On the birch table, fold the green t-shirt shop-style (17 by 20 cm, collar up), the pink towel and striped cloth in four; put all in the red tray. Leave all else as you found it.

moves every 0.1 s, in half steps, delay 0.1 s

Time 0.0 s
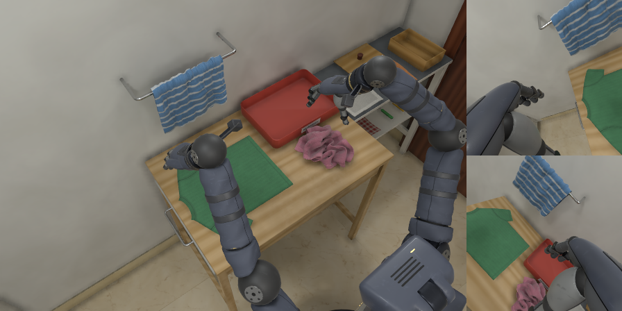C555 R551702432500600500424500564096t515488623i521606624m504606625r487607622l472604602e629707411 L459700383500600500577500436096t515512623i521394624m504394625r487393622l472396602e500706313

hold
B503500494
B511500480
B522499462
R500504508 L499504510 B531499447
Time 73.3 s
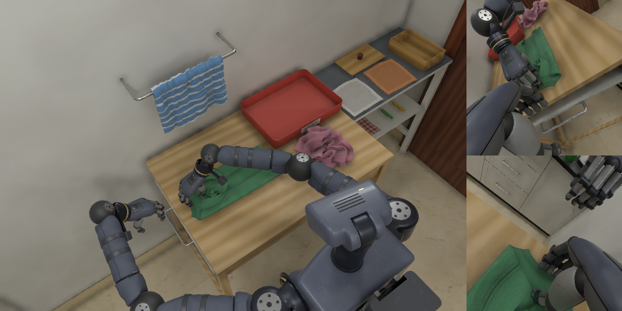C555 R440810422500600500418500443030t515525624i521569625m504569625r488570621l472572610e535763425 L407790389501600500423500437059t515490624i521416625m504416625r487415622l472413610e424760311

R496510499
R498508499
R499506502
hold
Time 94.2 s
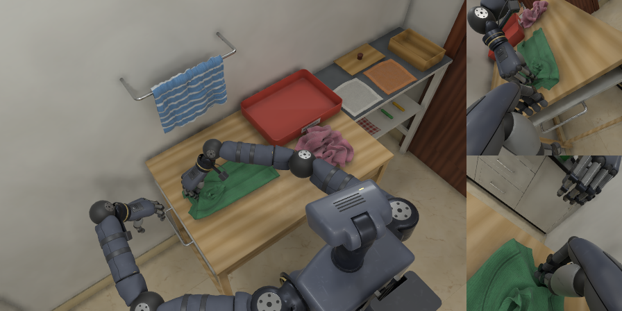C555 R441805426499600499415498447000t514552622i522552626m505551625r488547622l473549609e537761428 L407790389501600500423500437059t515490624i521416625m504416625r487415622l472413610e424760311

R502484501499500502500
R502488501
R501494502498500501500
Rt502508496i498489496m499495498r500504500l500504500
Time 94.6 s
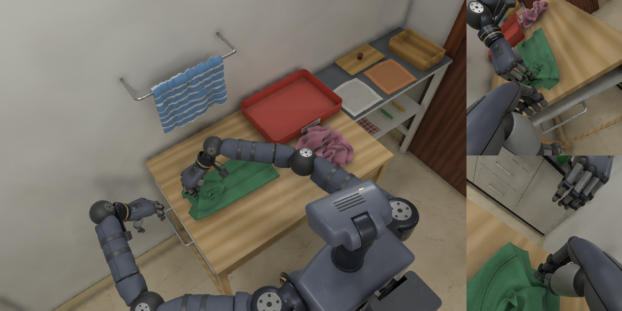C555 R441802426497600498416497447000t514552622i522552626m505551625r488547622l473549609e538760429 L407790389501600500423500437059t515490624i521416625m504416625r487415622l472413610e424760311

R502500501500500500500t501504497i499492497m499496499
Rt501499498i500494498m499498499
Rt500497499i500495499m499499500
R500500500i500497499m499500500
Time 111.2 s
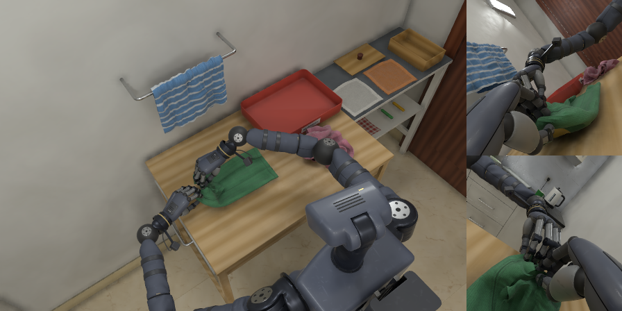C555 R450794430469593479422463449000t517546622i523559627m504555625r487549622l473551609e559768444 L444799416550564558459577451001t517454619i521439623m504437623r488435622l472433610e433795305

L501500498t501490496i500509498m500504499r500504500l500504500
Lt501494498i500508498m500503500r500505500l500504500
Lt500498500i500506499l500504500
Li500507499r500503500
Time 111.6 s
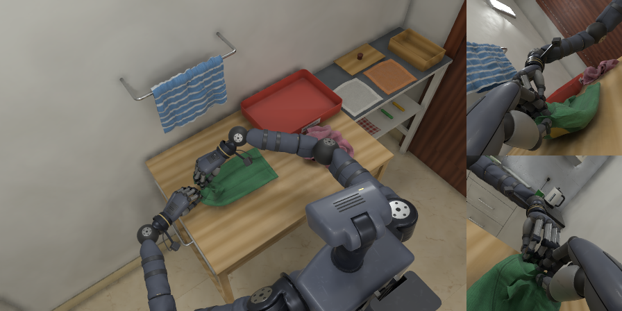C555 R450794430469593479422463449000t517546622i523559627m504555625r487549622l473551609e559769444 L444800416550564558459577451000t516455620i521440624m504440623r488440622l472439610e433795305

Lr500502500l500502500
L500502500t501493498i500508498m500502500r500502500l500502500
Lt502482492i499513495m500506499r500502500
Lt502481491i499514495
Lt503477488i499517493m501507498r500502499l500502500
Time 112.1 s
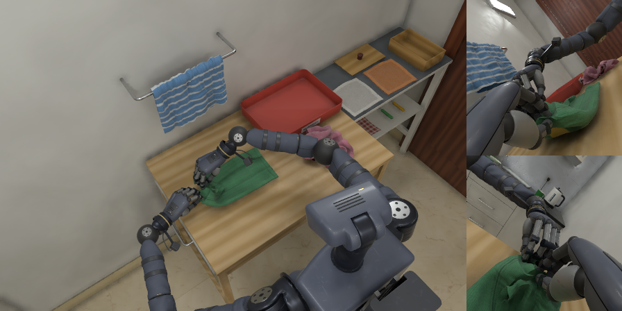C555 R450794430469593479422463449000t517546622i523559627m504555625r487549622l473551609e559769444 L444800416550564558459577451000t516455621i521440625m504443623r488443622l472441610e433795305

L502500499t504474485i499520492m501507497r500502499
Lt504472483i498522491m501507497r500502500l500502500
Lt504471482i498523490m500508497r500502500l501502500
L500502500t505470481i499524489r500502500
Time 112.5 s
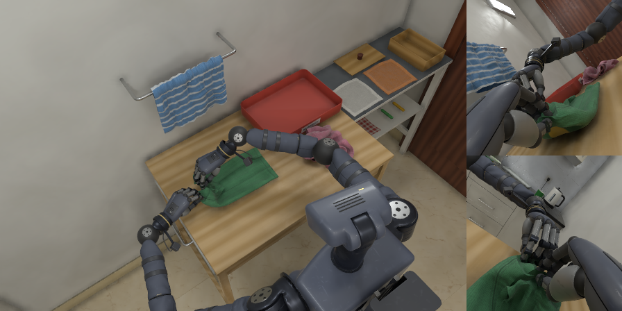C555 R450794430469593479422463449000t517546622i523559627m504555625r487549622l473551609e559769444 L444800416550564558459577451000t514453621i516439625m504445623r487445622l472443610e433795305

Li503525489
Lm501508497l500501499
Lt505470481i501526489r500501500
Lm501508496l500501500
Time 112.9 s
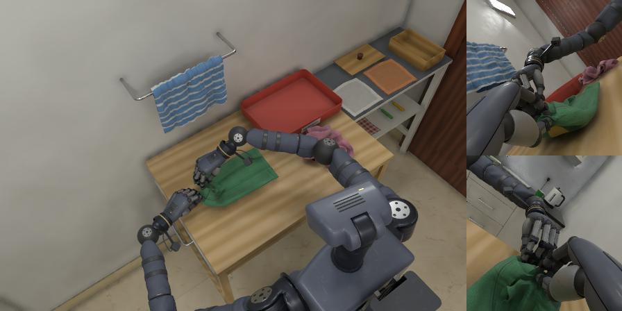C555 R450794430469593479422463449000t517546622i523559627m504555625r487549622l473551609e559769444 L444800416550564558459577451000t517452620i523439626m504446624r488447621l473445609e433795305

Lr500501500l500501500
Lt505471481i499527488m501509496r500501500
hold
hold
R496502499502500499500 L504496493498498501500
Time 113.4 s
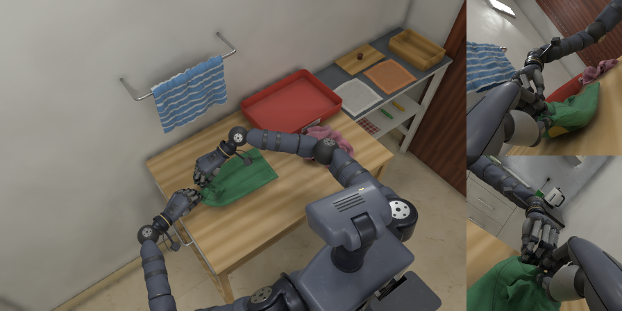C555 R450794430469593479422463449000t517546622i523559627m504555625r487549622l473551609e559769444 L444800416550564558459577451000t516451620i521439626m503446624r487448621l473446609e433795305

R492504500503500495500 L507492487495498503500
R490506497503500495500 L508490486495498505500
R490506497503500495500 L508490486495496505500
R492504498503500495500 L507492487495496505500
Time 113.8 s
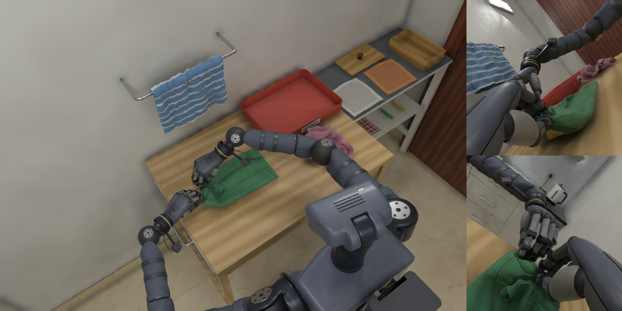C555 R448796430473594481421467448000t517546622i523559627m504555625r487549622l473551609e556767443 L445799413547568557457574447000t516451620i521439626m503446624r488448621l473446609e432793301

R496500499503500497500 L507492487495498505500
R498500501503500497500 L507492487495498503500t505470481i499528488
L505492489495498503500
R500498500502500499500t502524487i497477490m501491495r500502500l500502500 L505492489495498503500r500501500l500501500
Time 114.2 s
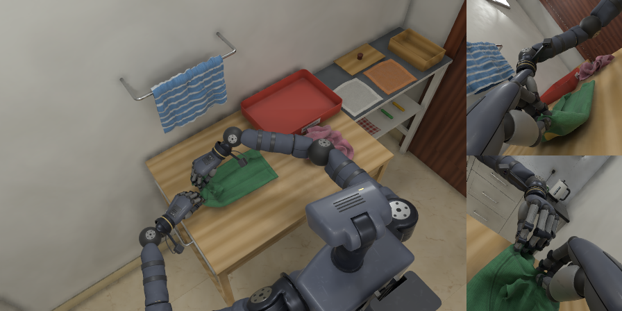C555 R447796430475595483420470448000t517546622i523559627m504555625r487549622l473551609e554766442 L446797410544571555456570444000t516451621i521439626m503446624r488448621l473446609e431790297

Rt499505498i498490496m501498498r500507500l499507500 L504492491497498503500
R501496502501502498500t498488502i499501498m500505499r500511500l499510500 L506494493497498503500
Rt498488503i500499498m500503500r500508500l500508500 L505496495497500503500
R503496505t498481502i499506498m500510500r500509500l500509500 L503496495497500503500
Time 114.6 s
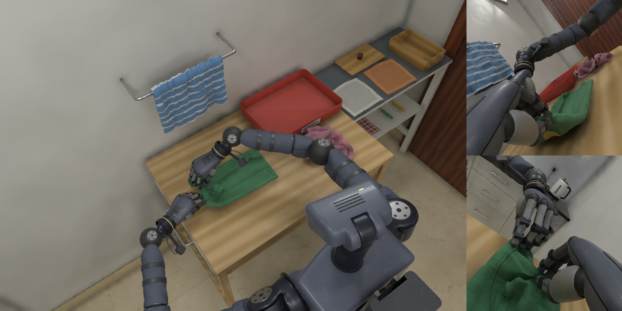C555 R448796431476596484419471448005t515538623i521559625m504558625r487558621l472559609e554765442 L447796409542573554455568442000t516451621i521439626m503446624r488449621l473447609e431788295

R503496505501500498500t499490502i500504500m500505501r500505500l501505500 L501496496496500501500
R503494505501502498500t500492500i500508500m500507500r500508500l500508500 L503496497498500501500
R501494502501502498500t501498500i500504501m500503500 L502496499498500501500
R503494505502502499500t501497500i500505501m500504500r500506500l500506500 L502496499498500501500
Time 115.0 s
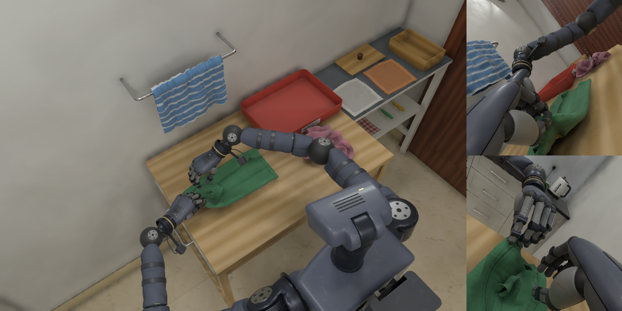C555 R448794432477596484419472449025t515527624i521567625m504567625r487567622l472569609e555764442 L447795408541575552455566440000t516451621i521439626m503446624r488449621l473447609e430786295

R503494505503504497500m500503500 L502494499498500501500
R502492507501506496500t500497500i500503500m500503500r500503500l500504500 L503496497498500501500
R502490509499506496500 L502496499498500501500
R503488511499508496500t500497500i500503500m500503500r500502500l500503500 L501496498498500501500
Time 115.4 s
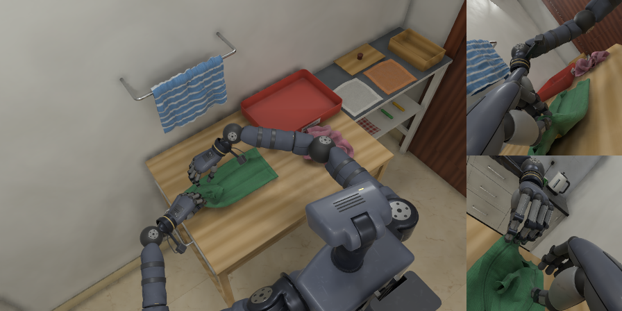C555 R449793434479597486416475452031t515524625i521570626m504570625r487571622l472573609e555762442 L448795408540577551454564439000t516451621i521439626m503446624r488449621l473447609e430785295

R503486511501512496500t500497500i500503500m500503500r500503500l500502500 L501496498
R503484513501514496500t500497500l500502500 L502496499499500502500
R505482514501514496500t500497500i500503500m500502500r500503500l500502500 L502496499499500504500
R504482516500516494500i500502500m500502500 L501498498498500501500
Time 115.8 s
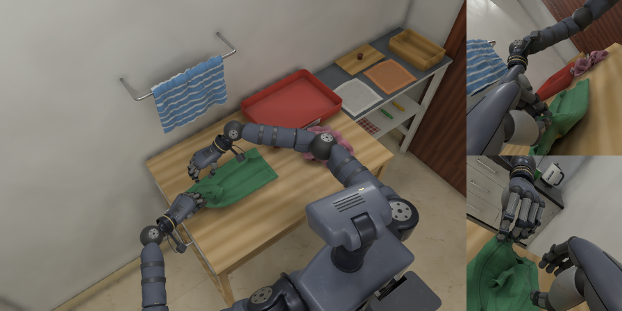C555 R449790436481597488411477460037t515521625i521573626m504573625r487573622l472575609e556759444 L448794408539577550453563439000t516451621i521439626m503446624r488449621l473447609e430784294

R504480518500518494500t500498500i500502500m500502500l500502500e507470504 L501498498498500501500
R504480518500518494500e507468504
R504478518500518494500m500501500r500501500l500502500 L502498499
R505478520500520494500t500499500 L502498501
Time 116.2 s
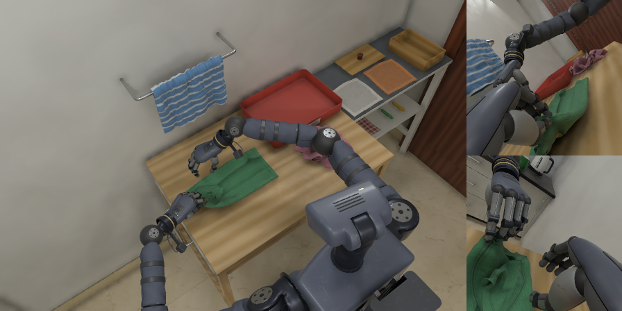C555 R450785440484598490405482474040t515519625i521575626m504575625r487575622l472577609e558753444 L448794407538578549452562438000t516451621i521439626m503446624r488449621l473447609e429784294

R505476522502522492500
R505474522500522492500 L500498500498500499500
R503476519500522494500
R503486513501514496500
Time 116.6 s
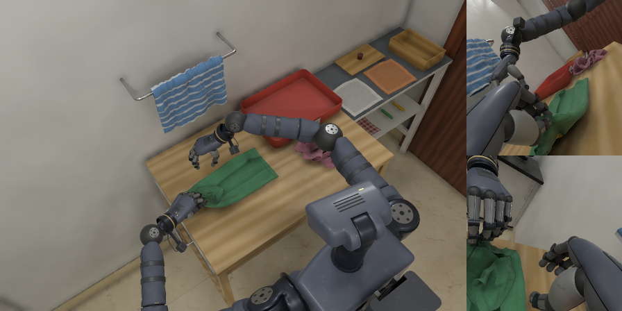C555 R451780445488599492401487489041t515519625i521575626m504575625r487575622l472578609e559747444 L448793407538579549453562437000t516451621i521439626m503446624r488449621l473447609e429783294

R500494506
hold
hold
hold
hold
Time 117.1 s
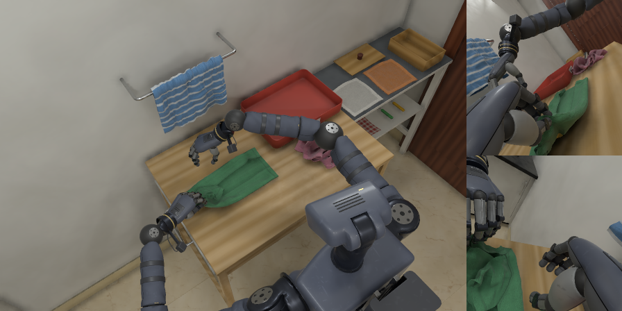C555 R451780445488599493401488490041t515519625i521575626m504575625r487575622l472578609e559746444 L448793407538579549453562437000t516451621i521439626m503446624r488449621l473447609e429783294

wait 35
R500502500499504498500i500501500m500501500 L500504500502500499500
R499504502500508494500t500499500r500501500 L499508498505500497500
R497508503502512492500 L497512497507498496500
R497510505502514492500l500501500 L495512497508498494500e504506491
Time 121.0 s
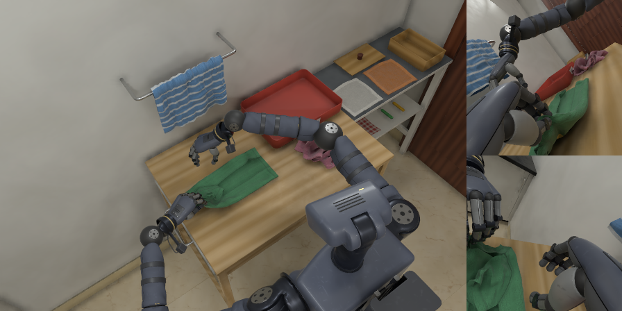C555 R451781446492599493401491495042t515518625i521575626m504576625r487576622l472578609e557745443 L448795407540576551454565439000t516451621i521439626m503446624r488449621l473447609e430785293

R497510505503518490500 L494516498510498492500
R496512507502520486500t500499500i500501500m500501500r501501500 L494518498512498493500
R494516509502522486500 L495520497513498491500
R494518509504524486500r500501500l500501500 L493522496513498489500e519540497
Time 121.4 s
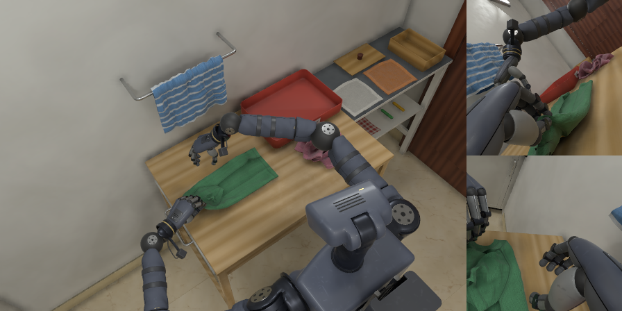C555 R451784447500600494400500509044t514518625i521576626m504576625r488577622l472579609e554743440 L447798407543569558459572444000t516451621i521439626m503446624r488449621l473447609e432789292

R496516509504524485500 L493522496513500489500e523546500
R496514507502522486500t501499500i500501500 L495520497513498491500e522542502
R496512507501518488500 L494518498512498493500e520536501
R496510507503516490500 L494516498510498494500e518534503
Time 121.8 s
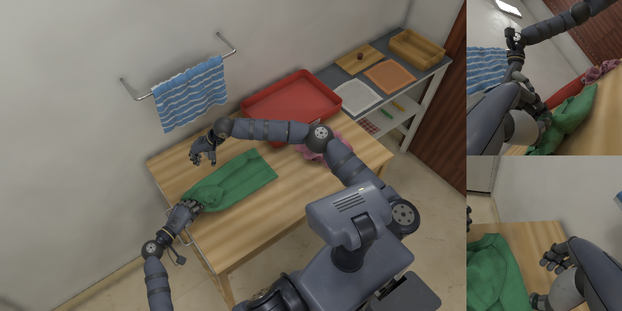C555 R450787449509599495404510525045t515517625i521577626m504577625r487577622l472579610e548741436 L445802406547560565465580451000t516451621i521439626m503446624r488449621l473447609e437798292

R497508505502512492500 L496512499507500496500e515528504
R497506503502510494500e486508490 L499508498505500495500e514524504
R499504502
Lm501510495
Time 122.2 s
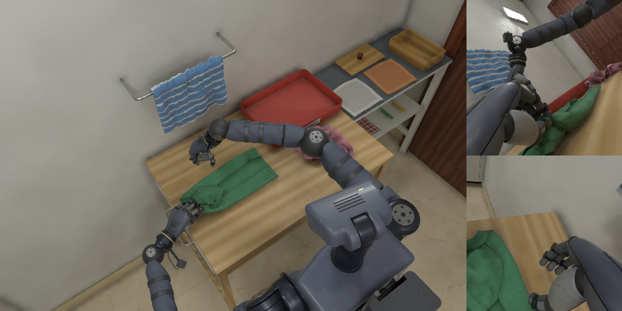C555 R449789450513599495406514532045t515517625i521577626m504577625r487577622l472579610e545742434 L445804406549556567468583454000t516451621i521439626m503446624r488449621l473447609e439803292

hold
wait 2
L503500505t505469480 B500500502
R497500495 L504500507 B500500505
R490500491500498500500 L504500507500502500500 B500500510
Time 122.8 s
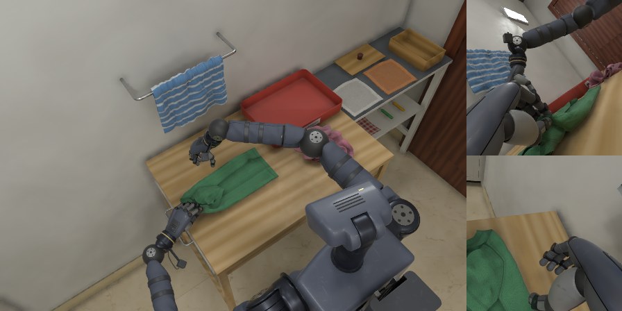C555 R449789450513599496406514532045t515517625i521577626m504577625r487577622l472579610e545742434 L445804407549556567468583454000t516451621i521439626m503446624r488449621l473447609e440803292

R485498486500496500500 L506500508 B500500514
R484500483500496500500 L507500512500504500500 B500500517
R487500486500496500500 L512500518500504500500 B500500519
R490500489 L514500524500506500500 B500500521
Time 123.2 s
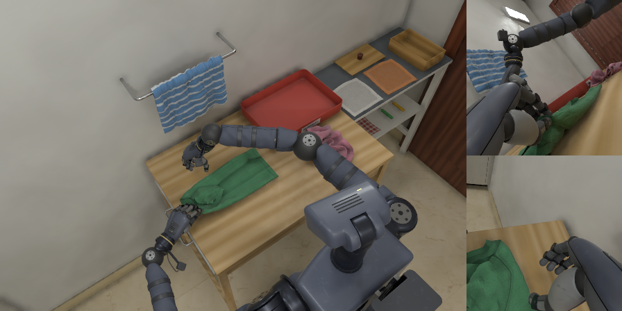C555 R440789441513599496404514524045t515517625i521577626m504577625r487577622l472579610e537743430 L443804403547556568469583453000t516451621i521439626m503446624r488449621l473447609e441804290

R494498492 L517498529500506500500 B500500522
R496498493500498500500 L520500532500508500500 B500500522
L520500532500508500500 B500500521
R500500500 L520500532500508500500 B500500520
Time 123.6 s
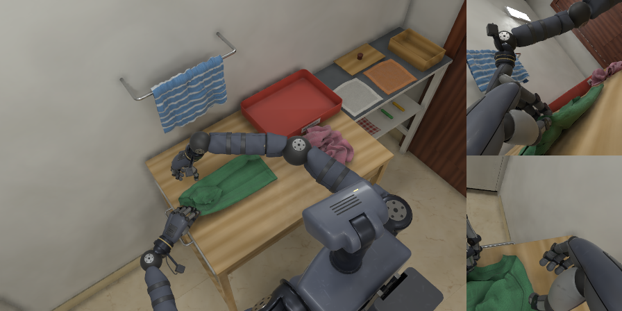C555 R433789432514599497403514518045t515517625i521577626m504577625r487577622l472579610e529743426 L442804402547556569469583453000t516451621i521439626m503446624r488449621l473447609e443805290

R503500505 L520500532500506500500 B500500519
R505500505500502500500 L519498532500506500500 B500500516
R506500508 L517498529502506501500 B500500513
R509498513500502500500 L516498527502506501500e495498528 B500500509
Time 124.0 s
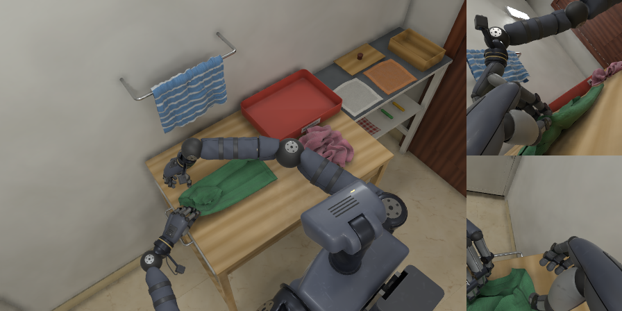C555 R428789426514599498402514513045t515517625i521577626m504577625r487577622l472579610e525743426 L442804403547556569470583453000t516451621i521439626m503446624r488449621l473447609e445807291

R512498516500504500500 L515500521500506500500
R514500518 L512500518 B500500501
R512500516500504500500 L510500515500502500500
R508500510 L506500510500502500500
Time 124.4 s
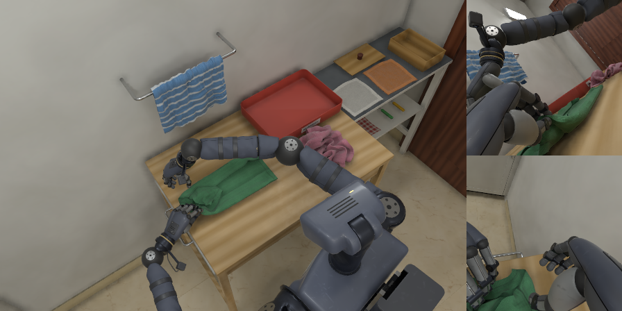C555 R429789428514599498402514515045t515517625i521577626m504577625r487577622l472579610e526742429 L445804406548555568468583454000t516451621i521439626m503446624r488449621l473447609e444807294

R505500505 L503500505
R502500501
hold
hold
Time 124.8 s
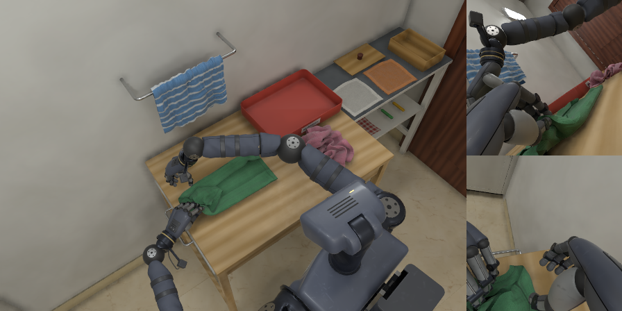C555 R430789429514599498402514515045t515517625i521577626m504577625r487577622l472579610e527742429 L445804407549555568468583455000t516451621i521439626m503446624r488449621l473447609e444807295

R500506500
R498512499501502498500
R496518499499504496500
R494520498499506496500
R494524498499506498500
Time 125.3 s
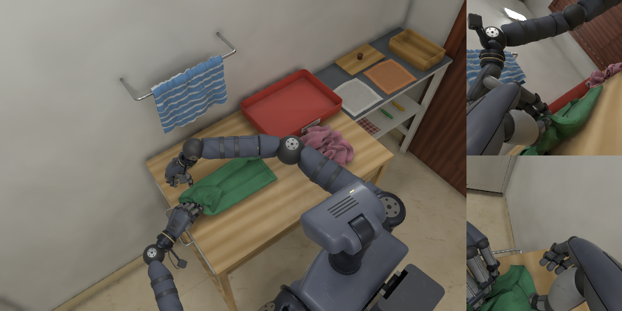C555 R429792428516599497403516517045t515517625i521577626m504577625r487577622l472579610e525744427 L445804407549555568468583455000t516451621i521439626m503446624r488449621l473447609e444807295

R494528498499506498500
R494532500501506496500
R494534498501506496500
R496538499501506498500
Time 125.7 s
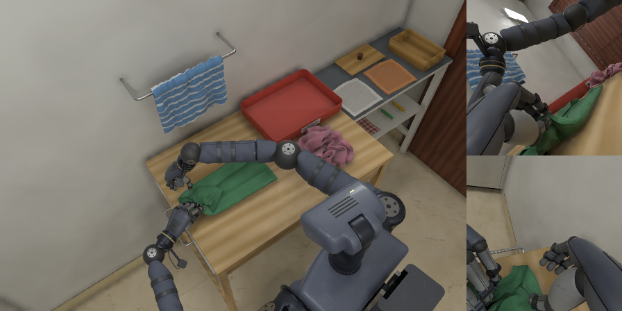C555 R428798428518598496404518521045t515517625i521577626m504577625r487577622l472579610e523748425 L445804407549555568468583455000t516451621i521439626m503446624r488449621l473447609e444807295

R498538499500506500500e498528501
R500534500500504500500
R500530500500504500500
R498526499500504500500
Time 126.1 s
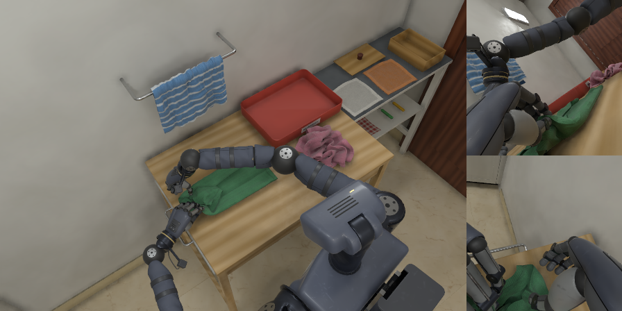C555 R428805428518598495405519525045t515517625i521577626m504577625r487577622l472579610e522753425 L445804407549555568468583455000t516451621i521439626m503446624r488449621l473447609e444806295

R499522498
R500518500500502500500
R502514501
hold
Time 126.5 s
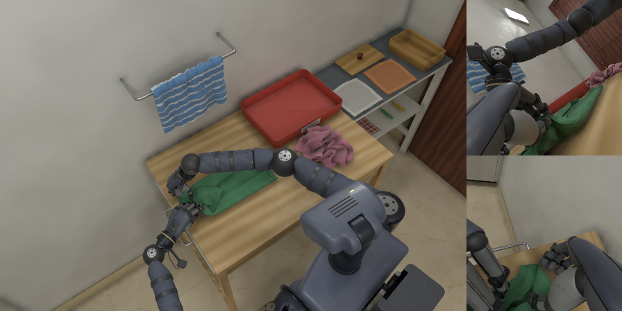C555 R427810428518598495406519527045t515517625i521577626m504577625r487577622l472579610e522755425 L445804407549555568468583455000t516451621i521439626m503446624r488449621l473447609e444806295

R500502500
hold
hold
R502500499t500501500i500499500r500497500l501497500
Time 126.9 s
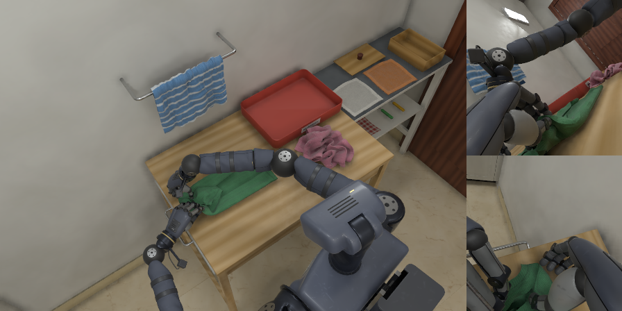C555 R428811428518598495406519527045t515517625i521577626m504577625r487577622l472579610e522755425 L445804407549555568468583455000t516451621i521439626m503446624r488449621l473447609e444806295

R504500499t500510498i500494499m500497499r500494500l501494500
R506502500499500502500t502525494i499487497m500493498
R506502500t503539487i499479495m500489497r500496500l500496500
Rt504537484i499479494m500487497r500496500l500496500
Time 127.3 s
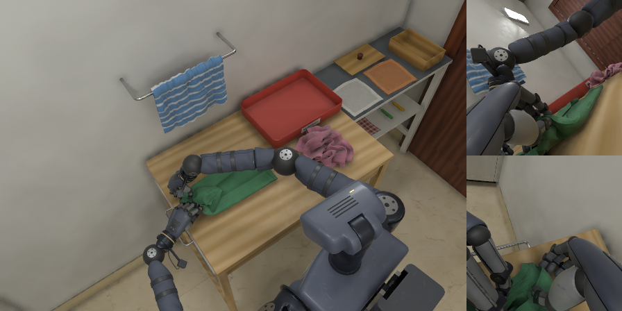C555 R429811428517598494405518527003t517546617i520561622m504568623r487571622l473573610e523755427 L445804407549555568468583455000t516451621i521439626m503446624r488449621l473447609e444806295

R504500499501500502500t502523490i500485496m501489498r500494500l500494500
R504500499t501510496i500489497r500492500l500492500
R504502499t500503500i500491498m500497501r500493500l500493500
Rt499498502i500493499r500494500l500494500
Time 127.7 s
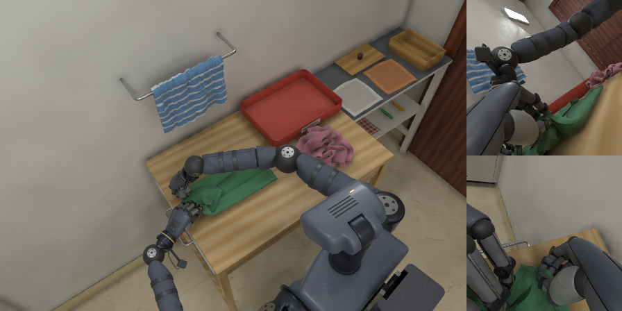C555 R429811427516599495405517527000t517548617i521562624m504562623r487563622l473564610e525755428 L445804407549555568468583455000t516451621i521439626m503446624r488449621l473447609e444806295

R502502499501500502500t499495503i500494499m500498501r500496500l500496500
Rt499493504i500496500m500499501r500497500l500497500
Rt499496502i500496499m500499500r500498500l500498500
R502500501499500502500t500501500i500496499m500498499r500498500l500498500
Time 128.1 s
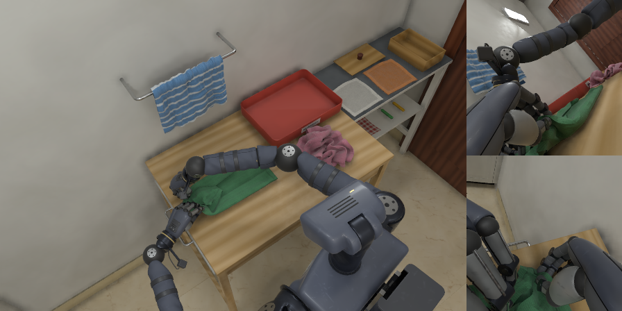C555 R429811427515599496405516527003t516542621i521558624m504561624r487559622l473561610e525755429 L445804407549555568468583455000t516451621i521439626m503446624r488449621l473447609e444806295

Rt500505499i500496499m500497500r500498500l500498500
R500500500501500502500t501512495i499492497m500495499
R500500500501500502500t502519491i499487496m500494498r500498500
R500500500t503526486i499483493m500492496l500498500e504508507
